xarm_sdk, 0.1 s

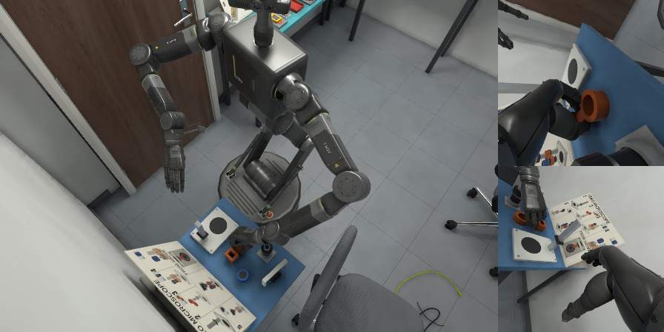R 451 66 987, 29 19 -94, 45 84 31, 96, tips 15 -12 123, 21 106 124, 4 106 125, -13 107 122, -28 104 102. L 418 381 840, 53 9 -84, -17 98 0, 17, tips 15 -30 124, 24 -62 125, 6 -62 125, -10 -40 64, -21 -40 57. Base. Camera 590 708 2126, -29 -40 -87, -78 62 -2
right.set_servo_cartesian([450.9, 66.4, 987.4, 161.8, 9.0, 149.0])
right.set_gripper_position(850)
right.move_thumb(14.9, -12.1, 123.1)
right.move_index(21.1, 105.7, 124.2)
right.move_middle(4.0, 106.3, 125.3)
right.move_ring(-12.5, 106.7, 121.6)
right.move_little(-28.2, 104.4, 102.2)
left.set_servo_cartesian([417.7, 381.3, 839.7, -180.0, 32.7, -170.0])
left.set_gripper_position(152)
left.move_thumb(15.3, -29.7, 123.9)
left.move_index(23.9, -61.7, 125.2)
left.move_middle(6.1, -62.2, 124.9)
left.move_ring(-9.6, -40.4, 63.5)
left.move_little(-21.1, -39.5, 57.0)
base.move(0.0, 0.0, 0.0)

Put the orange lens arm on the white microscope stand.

right.set_servo_cartesian([450.9, 66.3, 987.5, 161.7, 9.1, 149.0])
right.move_thumb(14.9, -12.0, 123.1)
right.move_ring(-12.6, 106.7, 121.6)
left.set_servo_cartesian([417.9, 380.4, 846.6, -180.0, 32.7, -170.0])
left.set_gripper_position(18)
left.move_thumb(17.3, -47.6, 119.0)
left.move_index(21.8, -51.8, 122.3)
left.move_middle(5.4, -54.0, 121.5)
left.move_ring(-9.6, -40.4, 61.4)
left.move_little(-21.0, -39.5, 55.4)
base.move(-0.2, 0.1, 0.0)
